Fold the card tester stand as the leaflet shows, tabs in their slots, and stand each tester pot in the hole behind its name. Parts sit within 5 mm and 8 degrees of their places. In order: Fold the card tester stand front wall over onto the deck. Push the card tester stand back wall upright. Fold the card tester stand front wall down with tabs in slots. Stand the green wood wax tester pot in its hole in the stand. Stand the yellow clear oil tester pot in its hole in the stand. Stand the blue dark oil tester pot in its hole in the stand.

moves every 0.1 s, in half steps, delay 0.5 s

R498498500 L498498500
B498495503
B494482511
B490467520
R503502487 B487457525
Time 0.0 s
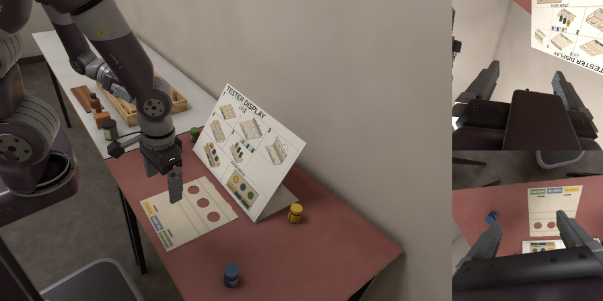C539 R469633375500600499435500576094e432516369 L448617452589529465530521593094e378535459

B486456526
B487462523
B492476515
hold
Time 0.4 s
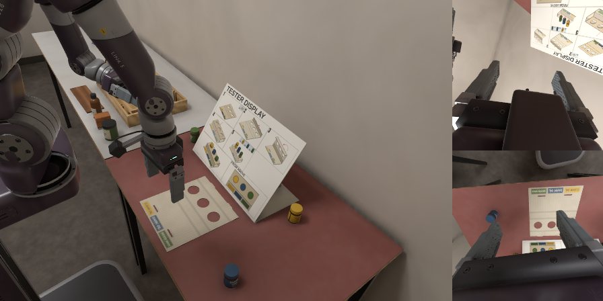C539 R470632375500600498433501575094e434516367 L448617451590529466528522593094e378535456

hold
hold
hold
hold
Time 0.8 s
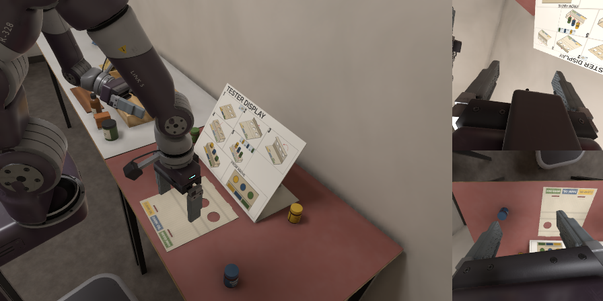C539 R480633362499600500428500570094e443516355 L452617436592530473521521596094e381535440

L502498491
hold
hold
hold
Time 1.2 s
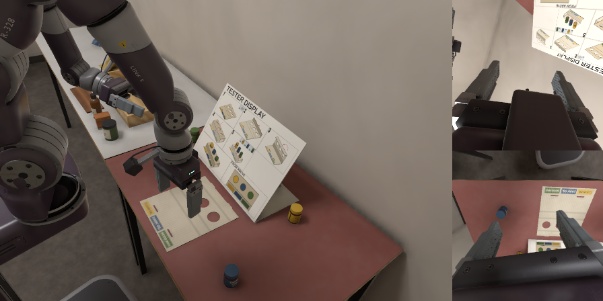C539 R479632365500600499428501569094e444516354 L451617439592529473521522595094e381535439

hold
R506514519500516500460 L502518489487492505460
R514530538498530500460 L504538481474484512460
R517538550498536500460 L506548478470482515460
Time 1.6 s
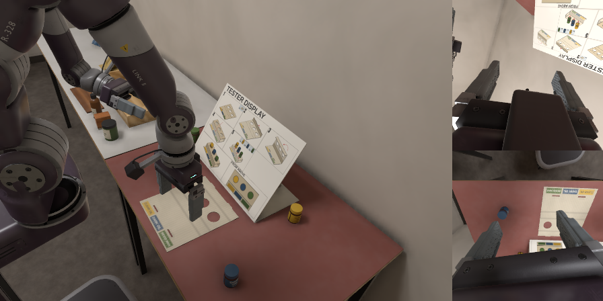C539 R480633363500600499428500570094e444516354 L452617437592529473521521595094e381535438

R517538552498538500479 L506548480470482515460
R517538552500538500500 L504546481468482513460
R515536550500538498500 L502546479468482513478
R515536550500538498500 L502546479470480515500
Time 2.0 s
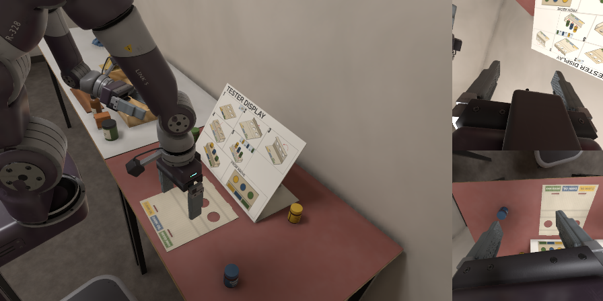C539 R480635366500600499434501575076e445517355 L452619436592530475517528595076e382536438

R515536550500538500500 L504546479470480515500
R515536550500538500500 L503546477468482515500
R517536550500538498500 L503546477468482515500
R517538550500538498500 L502546479470482515500
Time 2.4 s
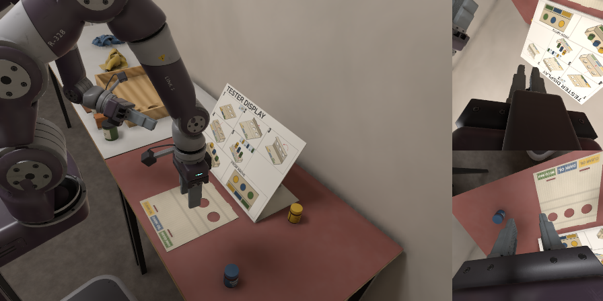C539 R484643377499600497456502590040e455523363 L453630432592534480501550587000e389541438

R515538550500538500500 L502546479470480515500
R515536550500538500500 L504546479470480513500
R515536550500538500500 L503546477470482513500
R515536550500538498500 L501546477468482515500
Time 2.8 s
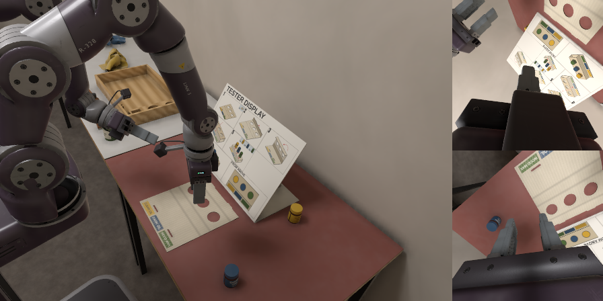C539 R488651387498600496482504598040e462530372 L455640428590540484483567572000e396548435

R515536552500538498500 L501546477468482515500
R515536550500538500500 L501546477470482515500
R515538550500538500500 L502546479470482515500
R514540548500536498500 L502546479470480515500
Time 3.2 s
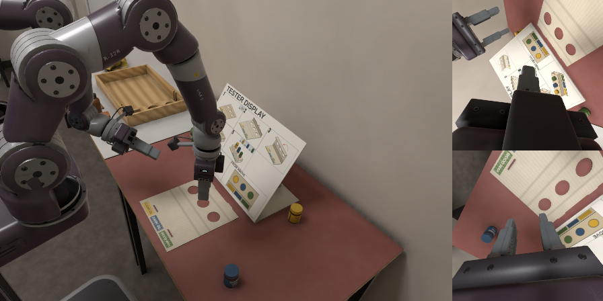C539 R492659397497600495510505599040e467539380 L456650423588546486467579552000e403554431

R514540546500536498500 L502546479470480513500
R514542544500538500500 L502546479468482513500
R514544544500538500500 L502546479468482515500
R511548543500538498500 L502546481470482515500
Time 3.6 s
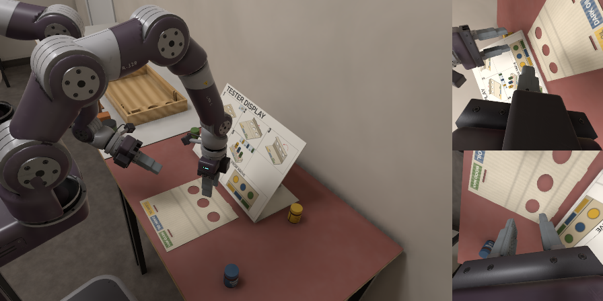C539 R495668408495600495537507593040e471548388 L457660419584552487453584528000e408561427

R510550539500538498500 L500548482470482515500
R509554531500538498500 L499548484468482513500
R507552525500534498500 L499548484468482513500
R503534516502522500500 L499548486470482515500
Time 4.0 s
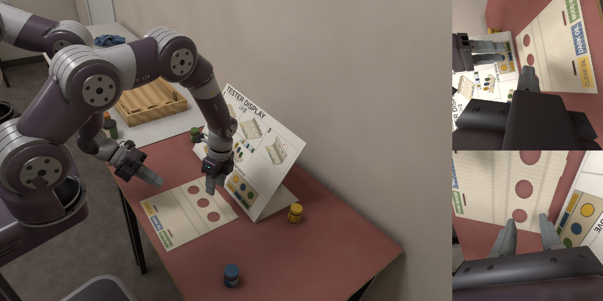C539 R498677417494600494560508579040e474559394 L458671414581557485442582501000e413568423

L497546488472484514500
L497528495481490508500
R498496498500500498500
hold
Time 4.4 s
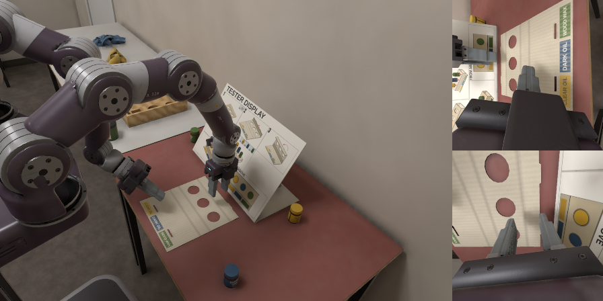C539 R501688425493600495580509560040e476572399 L459681411577562482436572474000e416576421

L498498498
hold
hold
hold
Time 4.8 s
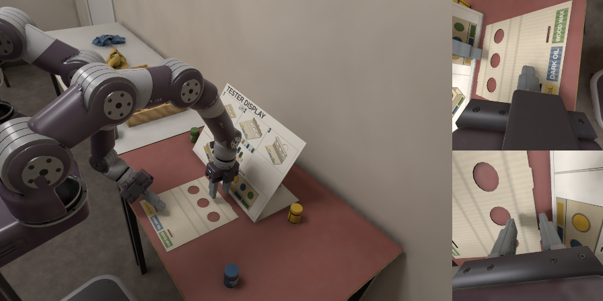C539 R501691426493600496583508555040e476577400 L459689409574564479434561457000e418583421

R496496499 L498496498
hold
hold
hold
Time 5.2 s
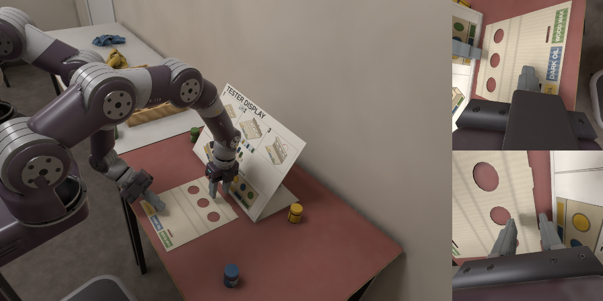C539 R501691426493600496583508554040e476577400 L459689409573564479434562457000e418583421

R497510505 L500514502
R494522511 L501528504
R494528510 L501530504
R497524505 L498522500
R497520503 L498514498
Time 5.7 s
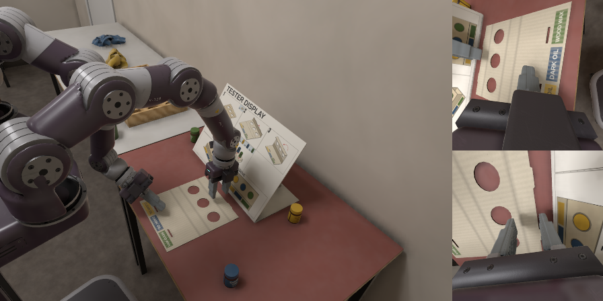C539 R501691426494600496583508555040e476577400 L459689409573564479434562457000e418583421

R498516502 L498512498
hold
hold
R491506498 L498514498
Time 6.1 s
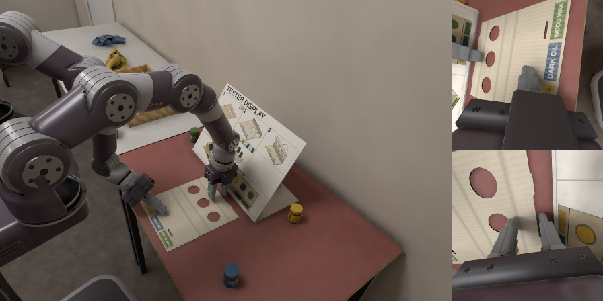C539 R500696428493600495583508555040e476581401 L460694409574564479434562457000e418588421

R484504493499500504500 L498516498
R479504490
R479502488
R484496491497500505500
